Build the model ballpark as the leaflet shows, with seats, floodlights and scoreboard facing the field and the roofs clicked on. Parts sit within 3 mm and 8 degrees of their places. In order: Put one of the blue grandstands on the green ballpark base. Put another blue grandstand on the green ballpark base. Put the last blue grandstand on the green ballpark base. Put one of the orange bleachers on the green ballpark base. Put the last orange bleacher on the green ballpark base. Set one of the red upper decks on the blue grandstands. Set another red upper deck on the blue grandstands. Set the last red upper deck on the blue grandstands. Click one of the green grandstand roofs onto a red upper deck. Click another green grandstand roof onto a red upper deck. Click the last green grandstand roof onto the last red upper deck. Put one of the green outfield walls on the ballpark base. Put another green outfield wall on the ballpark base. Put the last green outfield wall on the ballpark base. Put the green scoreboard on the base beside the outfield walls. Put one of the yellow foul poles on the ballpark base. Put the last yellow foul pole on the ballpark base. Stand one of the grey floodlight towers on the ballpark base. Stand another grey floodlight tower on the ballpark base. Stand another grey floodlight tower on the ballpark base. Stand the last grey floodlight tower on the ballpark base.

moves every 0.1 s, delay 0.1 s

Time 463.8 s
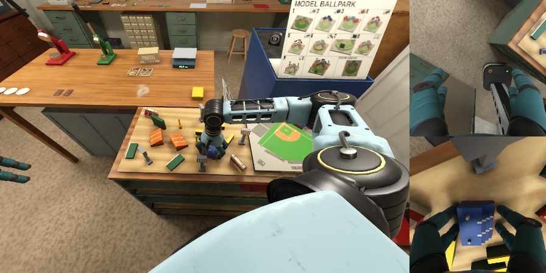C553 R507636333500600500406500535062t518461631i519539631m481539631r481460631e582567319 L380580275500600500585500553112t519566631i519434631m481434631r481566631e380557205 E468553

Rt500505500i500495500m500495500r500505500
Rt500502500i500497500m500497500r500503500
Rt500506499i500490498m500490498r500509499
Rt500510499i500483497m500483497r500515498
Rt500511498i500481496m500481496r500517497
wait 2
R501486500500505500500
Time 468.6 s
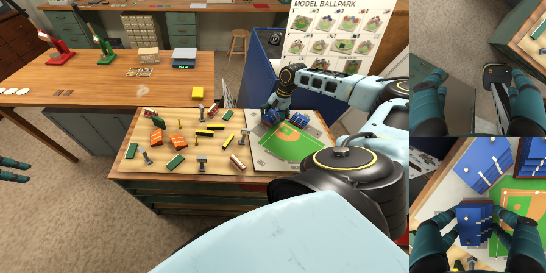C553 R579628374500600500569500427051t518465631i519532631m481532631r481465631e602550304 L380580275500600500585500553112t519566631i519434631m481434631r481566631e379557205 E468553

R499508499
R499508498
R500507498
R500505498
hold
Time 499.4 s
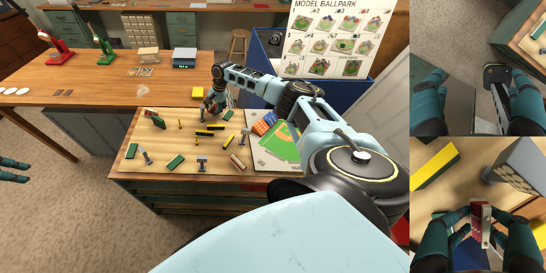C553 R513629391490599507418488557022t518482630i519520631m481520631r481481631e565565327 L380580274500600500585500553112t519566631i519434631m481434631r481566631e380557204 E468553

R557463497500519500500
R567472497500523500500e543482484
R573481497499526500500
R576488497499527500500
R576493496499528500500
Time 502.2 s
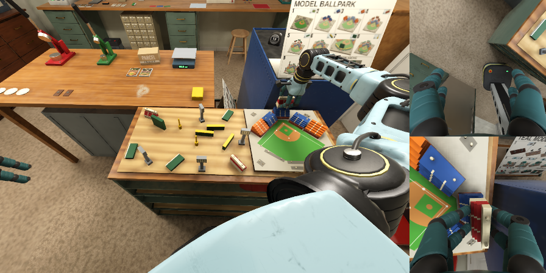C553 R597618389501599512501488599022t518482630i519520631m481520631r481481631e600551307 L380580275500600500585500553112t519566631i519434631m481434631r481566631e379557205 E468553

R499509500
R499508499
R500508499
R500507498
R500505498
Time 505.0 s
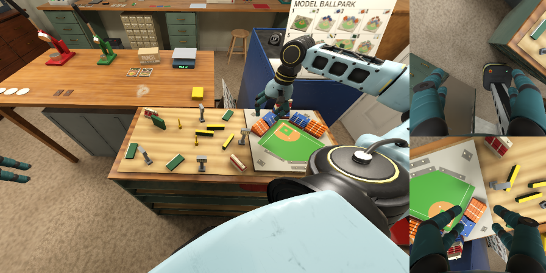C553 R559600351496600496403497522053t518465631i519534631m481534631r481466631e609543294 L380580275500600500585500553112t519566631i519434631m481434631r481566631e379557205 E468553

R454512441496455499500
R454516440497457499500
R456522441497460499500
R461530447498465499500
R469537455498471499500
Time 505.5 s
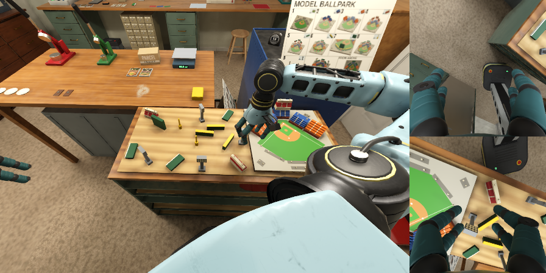C553 R541606328503600492408500462053t518465631i519534631m481534631r481466631e607544297 L380580275500600500585500553112t519566631i519434631m481434631r481566631e379557205 E468553

R480540469498480499500
R489537481499488500500
R496525490
R499513495
R500504498500499501500
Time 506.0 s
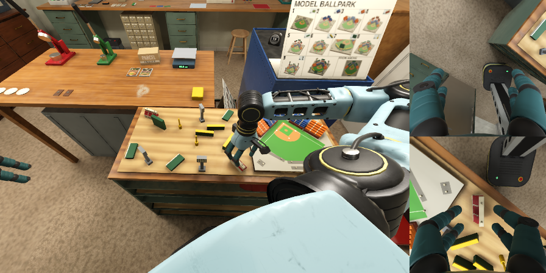C553 R534621318507599491419500441053t518465631i519534631m481534631r481466631e603549304 L380580275500600500585500553112t519566631i519434631m481434631r481566631e380557205 E468553

hold
hold
hold
R501511499t500505500i500495500m500495500r500505500
R502523500
R501531500t500505500i500495500m500495500r500505500
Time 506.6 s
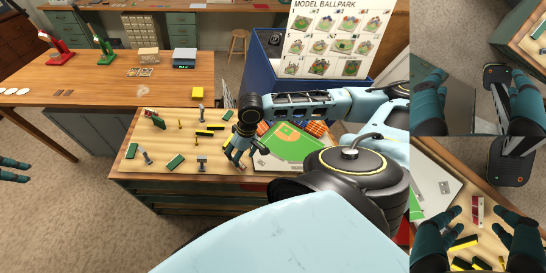C553 R534622318506599492419500441052t518466631i519534631m481534631r481466631e603550304 L380580275500600500585500553112t519566631i519434631m481434631r481566631e380557205 E468553

R501531500t500505500i500495500m500495500r500505500
R500525499t500505500i500495500m500495500r500506500
R501518499t500505500i500495500m500495500r500506500
R500511499t500505500i500495500m500495500r500506500
R501505499t500505500i500495500m500495500r500506500
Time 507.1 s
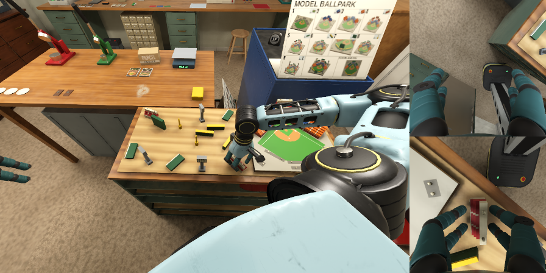C553 R534633318506599491419500441036t518474631i519527631m481526631r481474631e601553306 L380580275500600500585500553112t519566631i519434631m481434631r481566631e380557205 E468553

Rt500504500i500495500m500495500r500506500
Rt500504500i500495500m500495500r500506500
Rt500504500i500495500m500495500r500506500
Rt500501500i500498499m500499499r500502499
Rt500506498i500489496m500489496r500512495
Rt500512496i500479492m500479492r500521491
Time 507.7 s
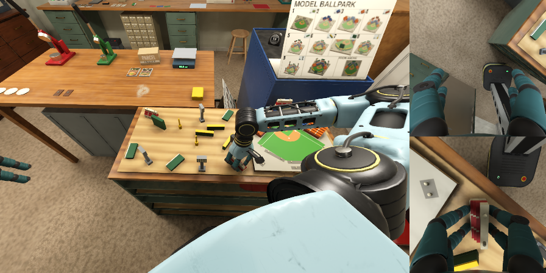C553 R534635318506599491419500441025t518480631i519521632m481521632r481480632e601553306 L380580275500600500585500553112t519566631i519434631m481434631r481566631e380557205 E468553

Rt500517493i500473488m500473488r500527487
Ri500474489r500526488
Ri500475489
Rt500515494
hold
hold
hold
R501500500
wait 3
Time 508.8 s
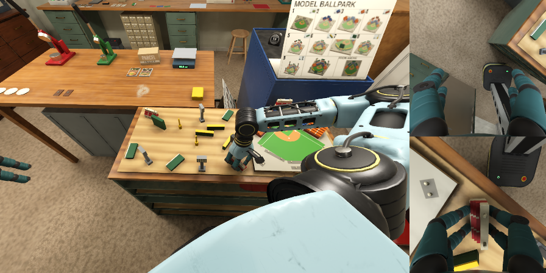C553 R534635318506599491419500441022t518481630i519520631m481520631r481482631e601553306 L380580275500600500585500553112t519566631i519434631m481434631r481566631e380557205 E468553

R502485500500505500500
R506470503500512500500
R519459511500524500500
R532456520500535500500e520474470
R544462528500545500500e521475463
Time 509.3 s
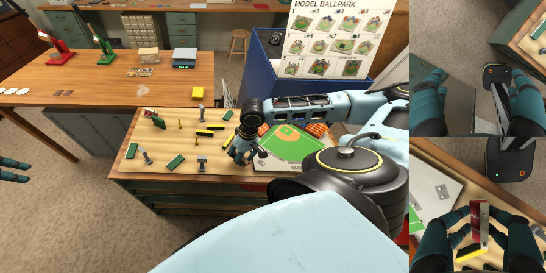C553 R538626320505599491411500455022t518481630i519520631m481520631r481482631e604549303 L380581275500600500585500553112t519566631i519434631m481434631r481566631e380557205 E468553

R550470533500552500500
R553480535500556500500
R553486535500557500500
R553490535500558500500
R552493534500559500500
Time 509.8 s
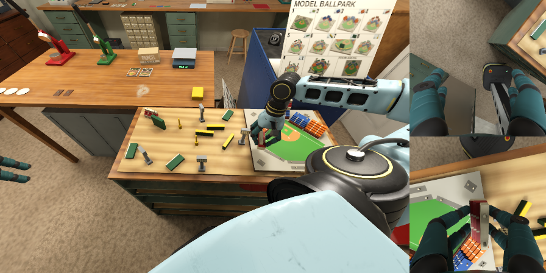C553 R558616334497599490404500529022t518481630i519520631m481520631r481482631e611540288 L380580275500600500585500553112t519566631i519434631m481434631r481566631e379557205 E468553

R551495533500560499500
R551497532500560499500e502498493
R550498532501559499500e501501497
R550499532501559499500e501502498
R551500533501559499500
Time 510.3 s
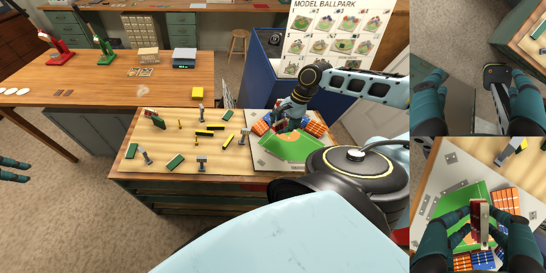C553 R578614349490599495459501591022t518481630i519520631m481520631r481482631e612538284 L380580275500600500585500553112t519566631i519434631m481434631r481566631e379557205 E468553

R552500534501558499500
R554501535501557499500
R555502536501555499500
R555503535501550499500
R552504534501544499500
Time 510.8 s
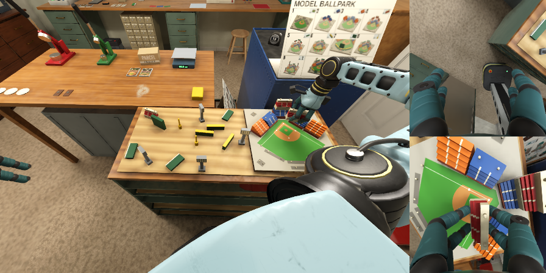C553 R601615364490599503540501592022t518481630i519520631m481520631r481482631e611539287 L380580275500600500585500553112t519566631i519434631m481434631r481566631e379557205 E468553

R543506529501534499500
R534508522501525499500
R521506513501515499500
hold
R503501501
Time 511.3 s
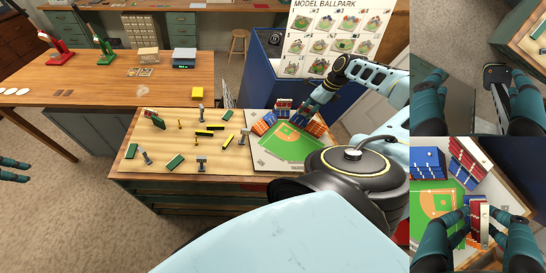C553 R616617374492599507574501568022t518481630i519520631m481520631r481482631e607545296 L380580275500600500585500553112t519566631i519434631m481434631r481566631e379557205 E468553

hold
R499500499500499499500
hold
hold
hold
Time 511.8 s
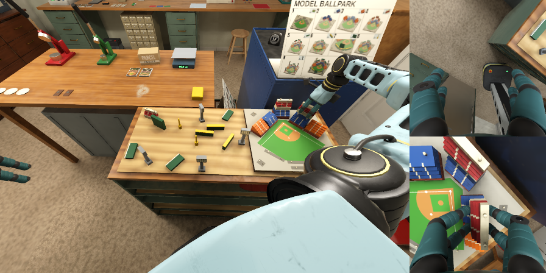C553 R616618374493599507574500567022t518481630i519520631m481520631r481482631e607545297 L380580275500600500585500553112t519566631i519434631m481434631r481566631e379557205 E468553

hold
hold
R499498499
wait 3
R499503498
R499507498501500499500
R499509498
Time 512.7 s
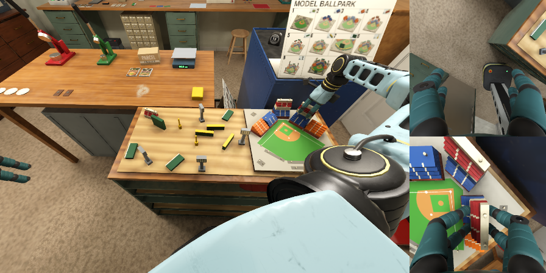C553 R616618375493599507574500568022t518481630i519520631m481520631r481482631e607545297 L380580275500600500585500553112t519566631i519434631m481434631r481566631e379557205 E468553

R499508499
R500507499
R500507499
R500505499
hold
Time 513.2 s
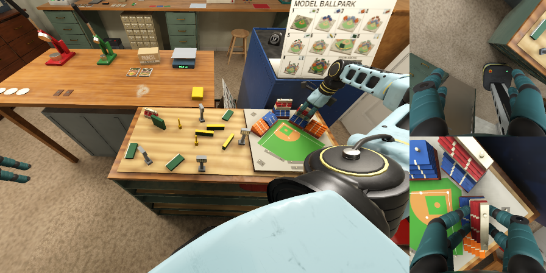C553 R616622375494599508574499568022t518481630i519520631m481520631r481482631e607546297 L380580275500600500585500553112t519566631i519434631m481434631r481566631e379557205 E468553

R500500498
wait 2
R500499498t500507497i500487495m500486495r500513495
R500498499t500499500i500499500m500499500r500499500
R500497499t500498500i500502500m500502500r500498500
R500493499t500496500i500504500m500504500r500496500
R499483499500499500500t500490500i500511500m500511500r500489500
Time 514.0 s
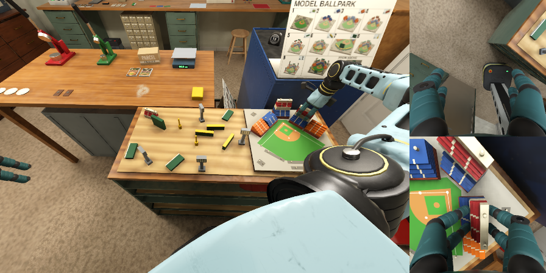C553 R616622374494599508574499568026t518479630i519521631m481522631r481479631e606546297 L380580275500600500585500553112t519566631i519434631m481434631r481566631e379557205 E468553

R497470499500498500500t500485501i500515500m500515500r500484500
R492455499500497500500t500489501i500511500m500511500r500488500
R484445499500496500500m500506500
R467446499500494500500r500498500
R451454499500493500500
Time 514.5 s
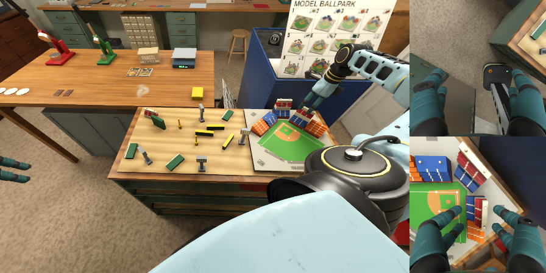C553 R611605375494599508570499571053t518465631i519535631m481535631r481465631e608542294 L380580275500600500585500553112t519566631i519434631m481434631r481566631e379557205 E468553

R437470500500492500500
R429484501500492501500
R425494501500491501500
R423498500500491501500
R423499500499491501500
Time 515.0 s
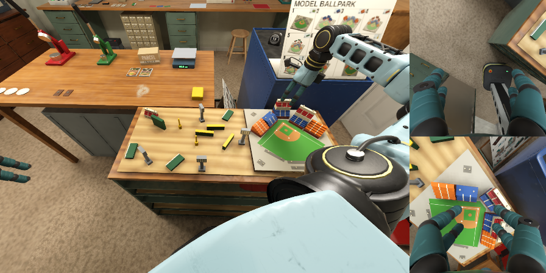C553 R586598375493599508563498578053t518465631i519535631m481535631r481465631e607542296 L380580275500600500585500553112t519566631i519434631m481434631r481566631e379557205 E468553

R423500500500491501500
R423500500500491501500
R423501500500491500500
R424502500500492500500
R427503500500493501500e468517532
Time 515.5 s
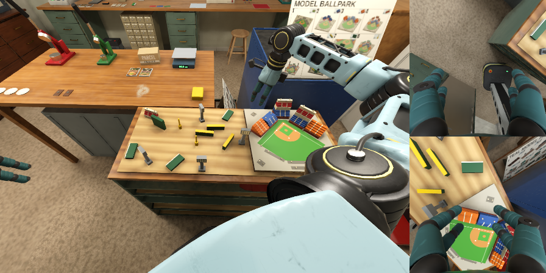C553 R555598376492600506552499585053t518465631i519535631m481535631r481465631e600549306 L380580275500600500585500553112t519566631i519434631m481434631r481566631e379557205 E468553

R434506500501494501500e468512529
R445508500
R464506499501497501500
R482503499
hold
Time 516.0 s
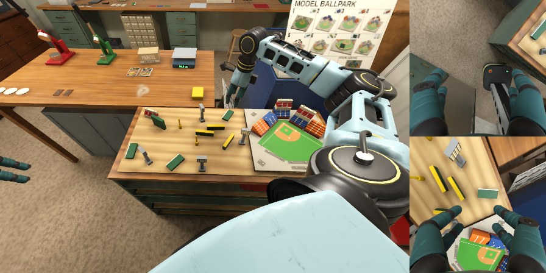C553 R532600376492599506546499589053t518465631i519535631m481535631r481465631e589554317 L380580274500600500585500553112t519566631i519434631m481434631r481566631e380557205 E468553

R499500499500500500500
hold
hold
hold
hold
hold
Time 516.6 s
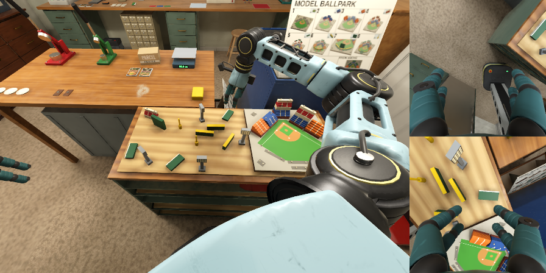C553 R531601376492599506546499589053t518465631i519535631m481535631r481465631e588554318 L380580274500600500585500553112t519566631i519434631m481434631r481566631e380557205 E468553

R502500499
hold
hold
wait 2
B502503500
B509512501
